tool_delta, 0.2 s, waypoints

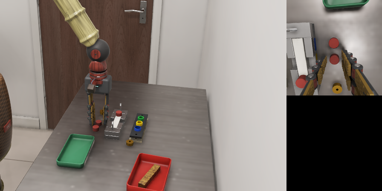R -135 719 1227, 1 100 0, -99 1 15, 37. Camera 747, 2 45 90, 100 -5 0

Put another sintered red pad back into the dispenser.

R500500500500500500483
